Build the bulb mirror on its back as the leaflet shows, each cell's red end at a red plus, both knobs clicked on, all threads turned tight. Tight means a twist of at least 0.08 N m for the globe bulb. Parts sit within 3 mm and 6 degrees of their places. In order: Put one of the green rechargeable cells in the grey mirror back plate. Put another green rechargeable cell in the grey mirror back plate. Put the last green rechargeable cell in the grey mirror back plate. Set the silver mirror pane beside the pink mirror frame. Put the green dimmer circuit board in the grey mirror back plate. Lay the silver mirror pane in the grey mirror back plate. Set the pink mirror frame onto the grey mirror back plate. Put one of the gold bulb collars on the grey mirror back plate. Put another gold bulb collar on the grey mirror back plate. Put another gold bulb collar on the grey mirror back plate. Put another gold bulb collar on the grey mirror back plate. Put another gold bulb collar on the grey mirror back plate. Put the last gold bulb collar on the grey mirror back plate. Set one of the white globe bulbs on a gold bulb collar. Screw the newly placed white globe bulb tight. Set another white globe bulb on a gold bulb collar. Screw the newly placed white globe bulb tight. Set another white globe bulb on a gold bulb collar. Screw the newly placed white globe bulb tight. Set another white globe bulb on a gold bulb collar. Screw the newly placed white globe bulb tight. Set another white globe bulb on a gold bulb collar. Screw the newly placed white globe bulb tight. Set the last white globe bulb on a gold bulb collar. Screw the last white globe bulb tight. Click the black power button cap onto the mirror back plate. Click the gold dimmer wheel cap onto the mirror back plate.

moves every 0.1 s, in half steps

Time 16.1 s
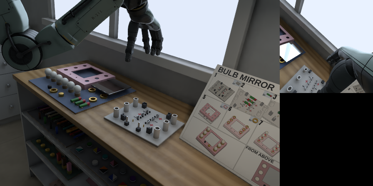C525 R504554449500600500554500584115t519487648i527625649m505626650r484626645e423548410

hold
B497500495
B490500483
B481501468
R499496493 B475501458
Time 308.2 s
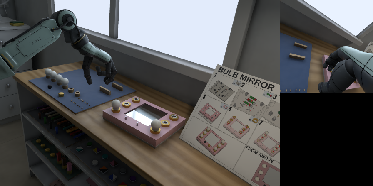C525 R463591470501600500593499538048t519523649i530589650m508590650r487549579e385564393

R423508566502464501500
R423510566502464501500
R425512568500464503500
R425514568500464503500
R423516566503462503500
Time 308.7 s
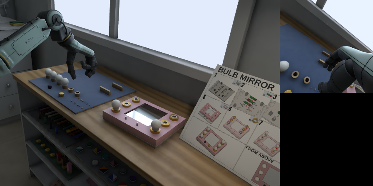C525 R442593488501600499574500567048t519523649i530589650m508590650r487549579e384564393

R424518565503464503500
R430518561502466501500
R438520555502468501500
R448520548502474501500
R464514532502482501500
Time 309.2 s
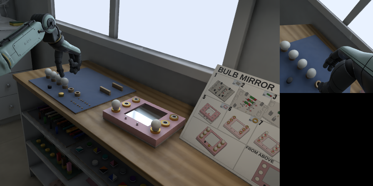C525 R424598504501600500551500586048t519523649i530589650m508590650r487549579e385563397

R484506513
hold
hold
hold
hold
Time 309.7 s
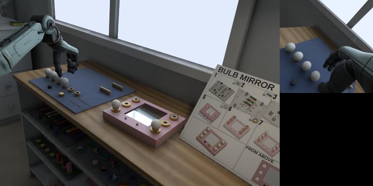C525 R422599506500600500548499588048t519523649i530589650m508590650r487549579e385563398

R500502503
hold
hold
hold
R491516508
R483532515
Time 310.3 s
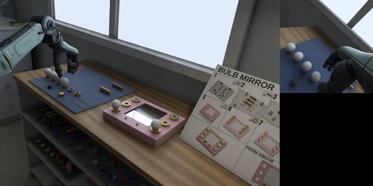C525 R421601507500600501548499588048t519523649i530589650m508590650r487549579e386563398

R486542514
R494546508
R496538502
R498526499
R500514500
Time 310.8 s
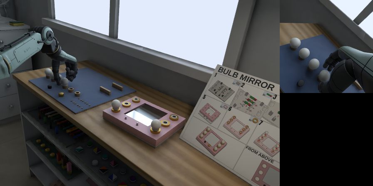C525 R419611509500600500548500588048t519523649i530589650m508590650r487549579e385563398

R500504500
hold
Rt500503500i500498500m500498500
R500500500499498502500t500506500i500494500m500495500
Rm500495500
R500500500500500500500t500505500i500494500m500495500
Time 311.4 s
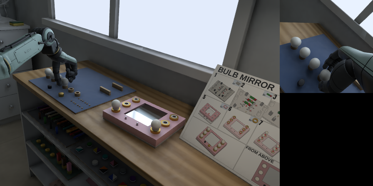C525 R419612509500600500547500588038t519528649i530584650m508586650r487549579e385563398

Rt500504500i500494500m500495500
Rt500504500i500494500m500495500
Rt500504500i500494500m500495500
Rt500499500i500499500m500495500
Rt500501500i500498500m500499500
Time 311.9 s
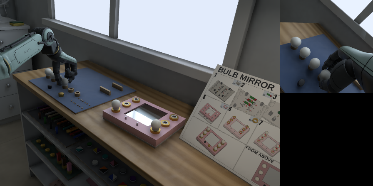C525 R419612509500600500547500588029t519530649i531578651m508579650r487549579e385563398

Rt501507499i500496499m500498499r500500499
Rt501513497i499494498m500496498r500500496
hold
Rt501512497i499494498m500495498r500500496
Ri499493498r500500497
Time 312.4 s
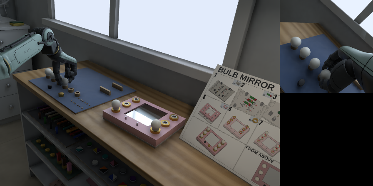C525 R419612509500600500547500588027t519532649i531577650m508579650r487549575e385563398

Rm500494498r500500497
Rr500501497
Rt501512497r500501497
R500496500r500501497
R501484498t501513497r500501497
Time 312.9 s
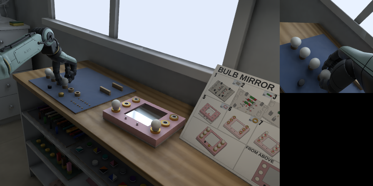C525 R419612509500600500547500588027t519532648i531577650m508579650r487550570e385563398

R504470498500498500500i499492498
R520462488500490500500r500501498
R540460476500482500500r500501499
R560470464500474500500t502514497m499493498
R572480455500468500500t502515497i499492498
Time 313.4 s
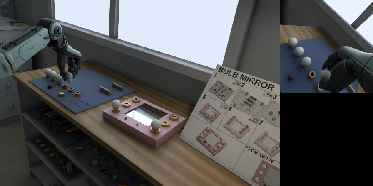C525 R427602504500600501535499594026t519532648i531577650m508579650r487551568e386563397

R577484452499466502500
R580486452500464500500
R583488451498464499500
R584490450498464499500
R586490448498462499500
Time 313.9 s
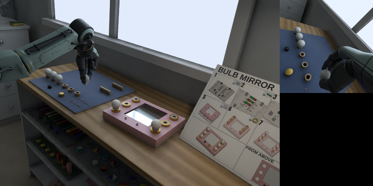C525 R450599490500600501501499600026t519533649i531577650m508578650r487551567e394563401

R586490448497462500500
R586492448497462500500
R586492448497462500500
R584494450497464500500
R583494451498464499500
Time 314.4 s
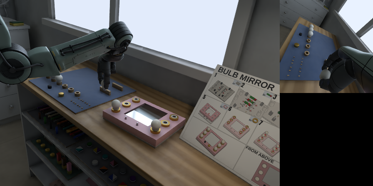C525 R473596475500600501465499593026t519533649i531577650m508578650r487551567e415557408

R575496455498466499500
R566496460497472500500
R540498476497484500500
R513498493498494499500
hold
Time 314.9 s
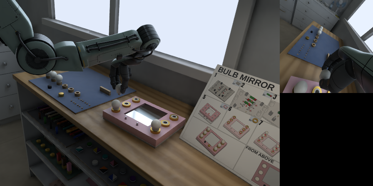C525 R487596467499600501445499584026t519533649i531577650m508578650r487551567e430550411

hold
hold
R500504500
Re497488500
R500500500e497478500
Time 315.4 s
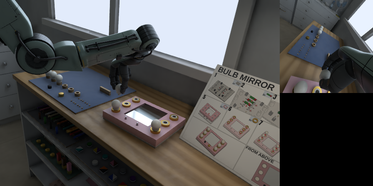C525 R487596467500600500445499584026t519533649i531577650m508578650r487551567e430549411

R500498500e497478500
Re497484500
hold
hold
hold
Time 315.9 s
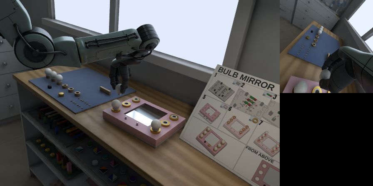C525 R487596467500600500445499584026t519533649i531577650m508578650r487551567e430546411

hold
R516498490498494499500
R529500480498486499500
R533504478500486500500
R529512483500488500500
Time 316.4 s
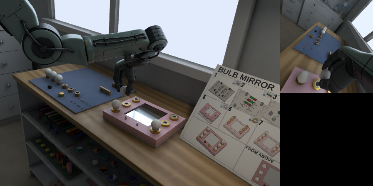C525 R493597463500600500438500579026t519533649i531577650m508578650r487551567e435543411

R519518489500492500500
R508520493498496499500
R503514497498498499500
hold
hold
hold
